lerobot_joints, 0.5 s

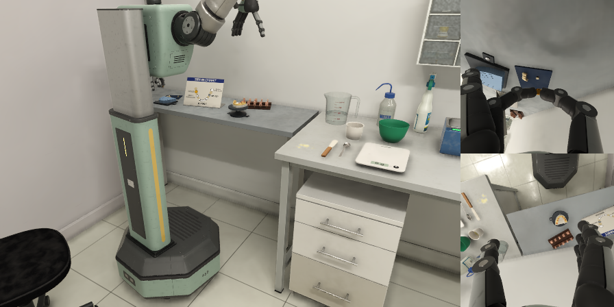R joints 162 42 -125 124 -81 50 69, 384 -232 1228, 0 -1 -100, 0 100 -1, 126, tips 0 -75 145, 23 74 147, 0 74 147, -23 74 147. L joints 64 73 -78 57 -75 30 -75, 471 561 855, 13 -47 -87, 86 49 -13, 4, tips 0 13 130, 23 -94 137, 0 -8 131, -23 -99 132. Torso joints 745. Base. Camera -854 -1210 1350, 68 61 -41, 66 -75 -1
{"right_j1.pos": 161.5, "right_j2.pos": 42.0, "right_j3.pos": -124.7, "right_j4.pos": 123.7, "right_j5.pos": -80.8, "right_j6.pos": 50.4, "right_j7.pos": 69.3, "right_grip.pos": 100, "right_thumb_x.pos": 0.0, "right_thumb_y.pos": -75.3, "right_thumb_z.pos": 145.1, "right_index_x.pos": 23.0, "right_index_y.pos": 73.6, "right_index_z.pos": 146.7, "right_middle_x.pos": 0.0, "right_middle_y.pos": 73.6, "right_middle_z.pos": 146.7, "right_ring_x.pos": -23.0, "right_ring_y.pos": 73.6, "right_ring_z.pos": 146.7, "left_j1.pos": 64.1, "left_j2.pos": 73.5, "left_j3.pos": -78.3, "left_j4.pos": 57.5, "left_j5.pos": -75.3, "left_j6.pos": 30.4, "left_j7.pos": -75.2, "left_grip.pos": 3, "left_thumb_x.pos": 0.0, "left_thumb_y.pos": 13.2, "left_thumb_z.pos": 129.6, "left_index_x.pos": 23.0, "left_index_y.pos": -93.7, "left_index_z.pos": 136.6, "left_middle_x.pos": 0.0, "left_middle_y.pos": -8.4, "left_middle_z.pos": 131.5, "left_ring_x.pos": -23.0, "left_ring_y.pos": -98.9, "left_ring_z.pos": 132.4, "t1.pos": 745.1, "forward.pos": 0.0, "left.pos": 0.0, "turn_left.pos": 0.0}

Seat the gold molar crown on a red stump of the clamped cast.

{"right_j1.pos": 161.7, "right_j2.pos": 42.1, "right_j3.pos": -124.6, "right_j4.pos": 123.9, "right_j5.pos": -80.8, "right_j6.pos": 50.5, "right_j7.pos": 69.4, "right_grip.pos": 100, "right_thumb_x.pos": 0.0, "right_thumb_y.pos": -75.3, "right_thumb_z.pos": 145.1, "right_index_x.pos": 23.0, "right_index_y.pos": 73.6, "right_index_z.pos": 146.8, "right_middle_x.pos": 0.0, "right_middle_y.pos": 73.6, "right_middle_z.pos": 146.8, "right_ring_x.pos": -23.0, "right_ring_y.pos": 73.6, "right_ring_z.pos": 146.8, "left_j1.pos": 68.5, "left_j2.pos": 60.8, "left_j3.pos": -97.9, "left_j4.pos": 33.4, "left_j5.pos": -73.7, "left_j6.pos": 52.9, "left_j7.pos": -88.4, "left_grip.pos": 0, "left_thumb_x.pos": 0.0, "left_thumb_y.pos": 9.3, "left_thumb_z.pos": 127.7, "left_index_x.pos": 23.0, "left_index_y.pos": -93.9, "left_index_z.pos": 136.5, "left_middle_x.pos": 0.0, "left_middle_y.pos": -3.4, "left_middle_z.pos": 128.5, "left_ring_x.pos": -23.0, "left_ring_y.pos": -99.3, "left_ring_z.pos": 132.5, "t1.pos": 745.1, "forward.pos": -0.2, "left.pos": -0.3, "turn_left.pos": 0.0}
